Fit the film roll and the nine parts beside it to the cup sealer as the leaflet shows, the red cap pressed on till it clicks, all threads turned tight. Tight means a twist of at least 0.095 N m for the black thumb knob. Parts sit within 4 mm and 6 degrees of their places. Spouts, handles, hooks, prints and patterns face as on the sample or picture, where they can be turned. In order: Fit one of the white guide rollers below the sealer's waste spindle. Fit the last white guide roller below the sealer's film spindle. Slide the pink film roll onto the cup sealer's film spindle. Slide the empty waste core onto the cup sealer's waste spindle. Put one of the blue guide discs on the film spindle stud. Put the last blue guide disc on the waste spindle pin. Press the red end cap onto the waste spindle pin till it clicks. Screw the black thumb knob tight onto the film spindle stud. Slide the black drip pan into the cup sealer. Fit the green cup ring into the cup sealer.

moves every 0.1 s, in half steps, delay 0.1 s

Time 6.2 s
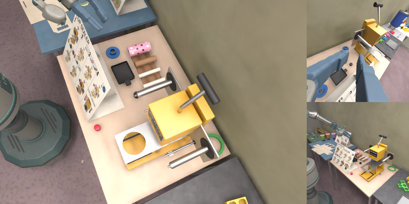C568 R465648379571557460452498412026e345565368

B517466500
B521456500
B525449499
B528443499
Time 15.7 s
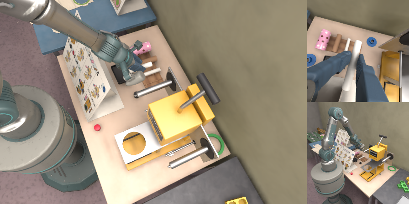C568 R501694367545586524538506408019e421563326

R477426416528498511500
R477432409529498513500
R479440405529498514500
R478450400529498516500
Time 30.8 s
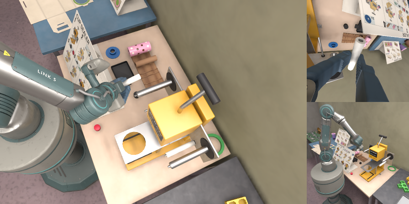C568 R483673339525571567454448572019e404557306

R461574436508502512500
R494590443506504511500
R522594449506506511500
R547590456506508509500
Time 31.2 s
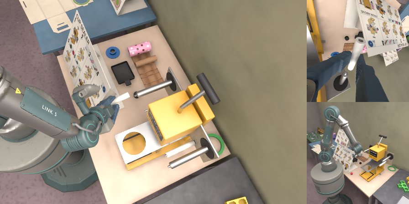C568 R475686326520568570459441569019e417561297

R555578462505510505500
R546556472502508502500
R530536484500506500500
R513516493
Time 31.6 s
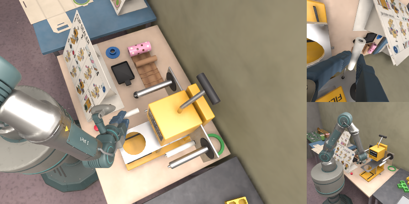C568 R485703318520566572466436568019e438573286

R504504498
hold
R498496500
hold
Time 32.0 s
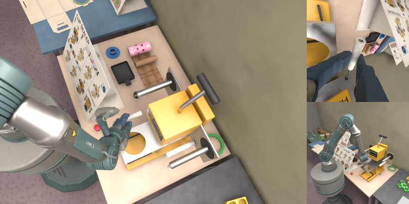C568 R487705317521567572467436569019e440575285

R502498502
R509498507
R515498510
R517498510
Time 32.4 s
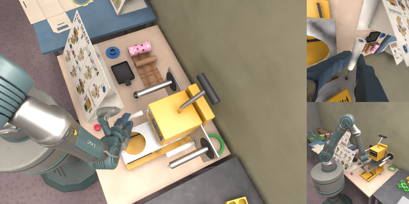C568 R489705318521567572466436569019e441575285

R519498510
R525498513
R532496517
R544496522
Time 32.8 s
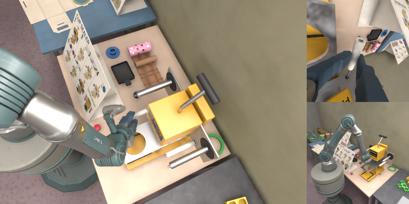C568 R494705320521567572466436569019e443576287

R546496523
R542498520
R527496513
hold
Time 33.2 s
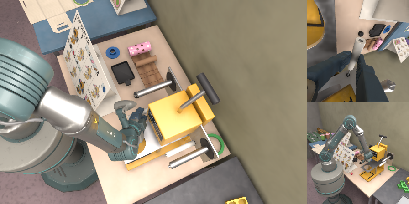C568 R503705324521567572466436569019e447578290

R500496502
hold
hold
R498498500
hold
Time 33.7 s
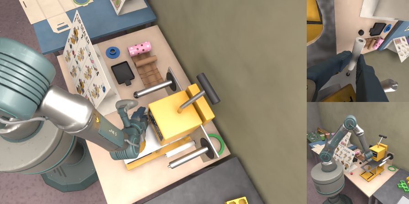C568 R504705325521566572466436569019e447578291

R496498500
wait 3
R498498500500500500510
R498498500500500500507
hold
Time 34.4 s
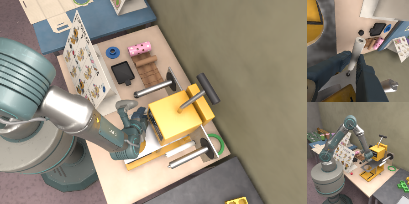C568 R504705325521566572466436569019e448578291

hold
R496496502
R496494504
R492488497
R491482487
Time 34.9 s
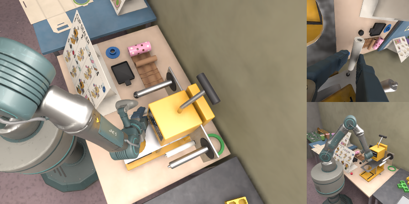C568 R503705325521566572467436569026e447578291

R485470472
R478458458
R458454456500500500508
R433462463502500498500
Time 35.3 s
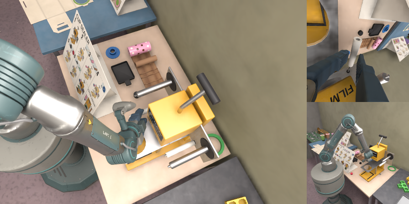C568 R501700320521567572467436569026e442575289

R416482480502502498500
R412504496
R433528506
R463546509500500502500
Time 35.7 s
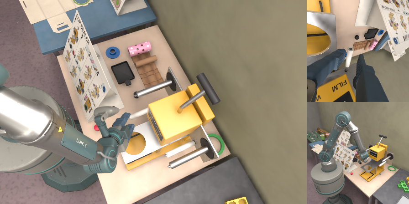C568 R486696315523565572467436569034e433570287

R492552505
R504544504
R504528502
hold
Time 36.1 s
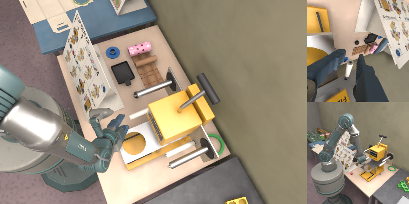C568 R483705316522565572467435569034e439574283

R498500500
hold
hold
R504500500
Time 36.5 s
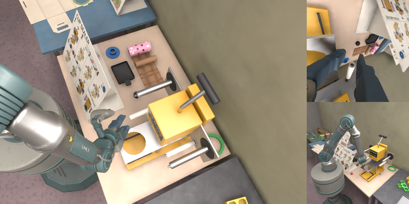C568 R483707316522566572467435569034e441576283

R512502501
R518504501
R522502504
R531502510500500500500
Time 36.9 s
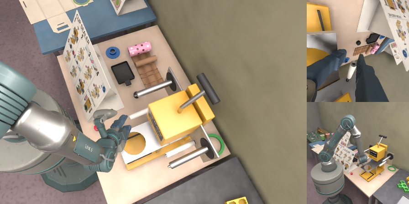C568 R486708316522566572468435569032e442576283

R543500515
R547500519
R544496523
R540496523
